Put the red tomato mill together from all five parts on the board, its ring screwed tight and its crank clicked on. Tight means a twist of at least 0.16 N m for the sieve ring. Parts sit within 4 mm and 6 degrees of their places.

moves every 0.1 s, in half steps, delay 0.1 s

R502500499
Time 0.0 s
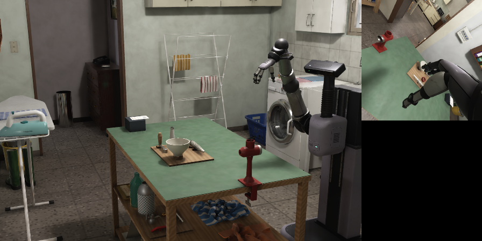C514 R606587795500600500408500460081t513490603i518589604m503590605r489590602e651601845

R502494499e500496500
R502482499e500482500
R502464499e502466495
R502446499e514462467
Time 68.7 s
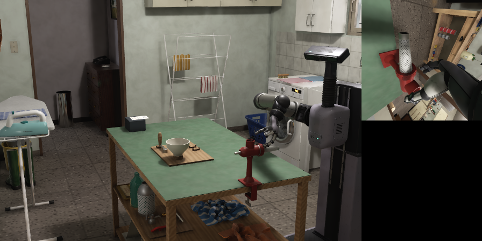C514 R589644717419558498532543416072t513497605i520582605m506581606r491534555e604618808

R500538504
hold
R503502501
hold
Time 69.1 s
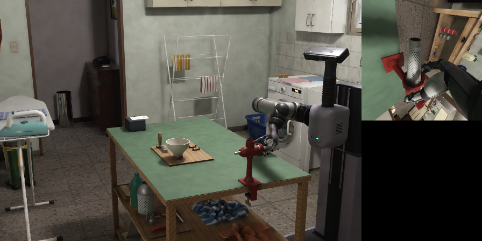C514 R588649717419558498533543416072t513497605i520582605m506581606r491534555e603621809

hold
R495498513
R491496524
R492484521
R498472510
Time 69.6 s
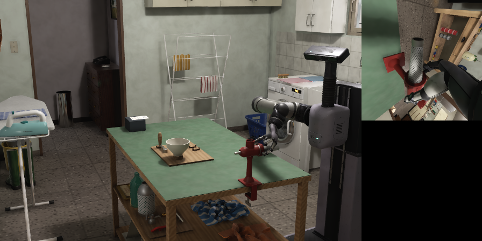C514 R588649719419558498533543416072t513497605i520582605m506581606r491534555e603621811

R498460505
R496456511i500495501
R492458521i500493502
R488466532i500492502
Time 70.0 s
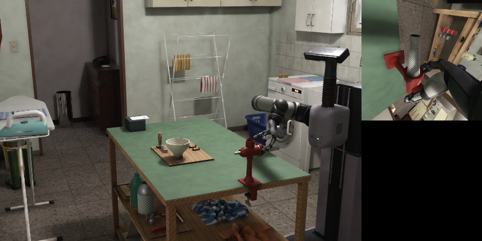C514 R587644720419558498533543416075t513497605i520587604m506582606r491534555e603618812

R485478540i500490502
R481490544i501488502
R479504545i502487503
R478516543i504485503
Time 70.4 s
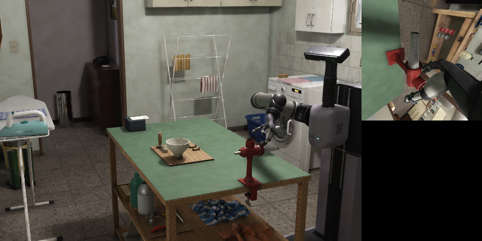C514 R586639725419558496533541415076t513497605i517588603m505582606r491534555e602617817

R477510541i505486503
R482490528
R504458489i500504500
R525452449i500508499
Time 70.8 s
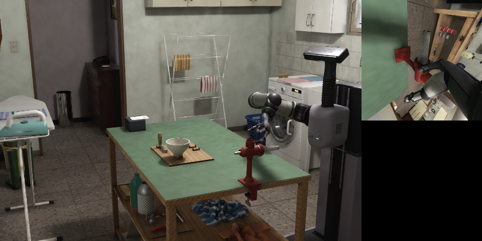C514 R582640732419559497533542415068t513497605i520573607m506581606r491534555e601618823

R539484412
R541528402i500504499
R530572431
R513594472
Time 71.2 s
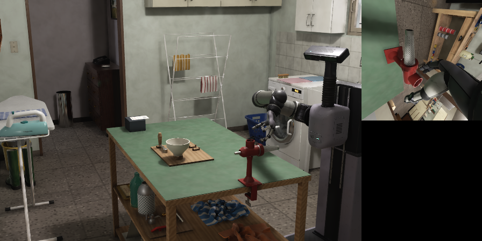C514 R587636721419558498533543416072t513497605i520581606m506581606r491534555e604615811

R498574510
R490538527
R492498521
R498474510
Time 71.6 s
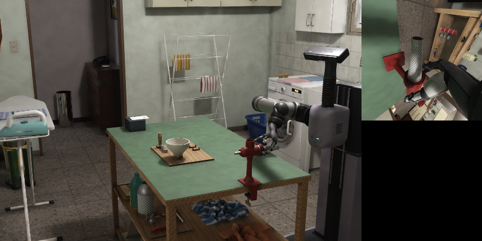C514 R587649719419558498532543416072t513497605i520582606m506581606r491534555e603620811

R499460507
R497454512i499496501
R493458523i499494501
R488464532i499492502
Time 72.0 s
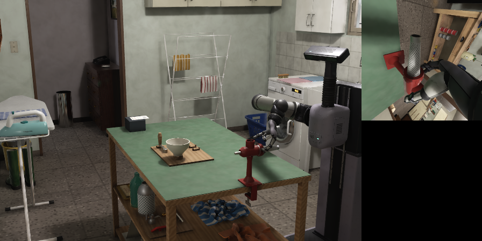C514 R587644720419558498533542416075t513497605i521587604m506582606r491534555e603618812

R483476539i500490502
R481488544i501488502
R479504545i501486503e487512539
R477512546i502483503
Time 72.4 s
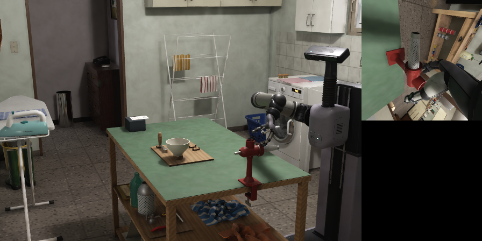C514 R586639725419558497533541415077t513497605i517591603m506582606r491534555e602616817

R475506547i504479504
R476490540i506475505
R487470501i505472505
R513458448i501496501
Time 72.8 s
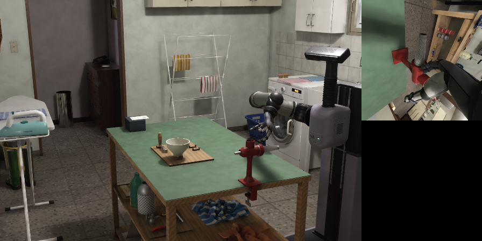C514 R583639732419559496534541415071t513497605i520578605m505581606r491534555e601618824

R540482409i500509500
R545524402i499512499
R531572433
R513594472501500502500
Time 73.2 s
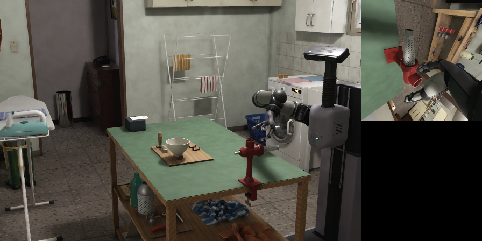C514 R587636721419558498533543416071t513497605i520578606m506581606r491534555e604614811

R503576497508500503500
R502542504517498508500i500501500
R504516500527498512500
R504508498534498515500
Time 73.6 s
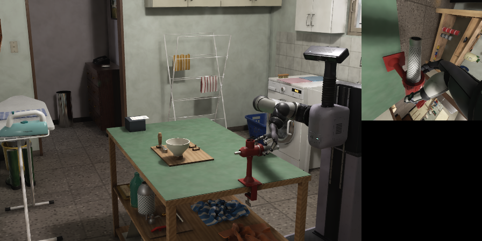C514 R588649717418557501532547418072t513497605i520581605m506581606r491534555e605619807

R502506499538498516500
R502506499539498517500
R502506499539500517500
R504506498539500517500
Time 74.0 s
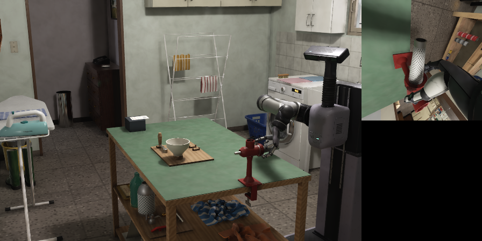C514 R588651717413548511528566430073t513497605i520582605m506581606r491534555e609616800

R504506500539498517500
R503506501539498517500
R503508501539498517500
R502506499539500517500
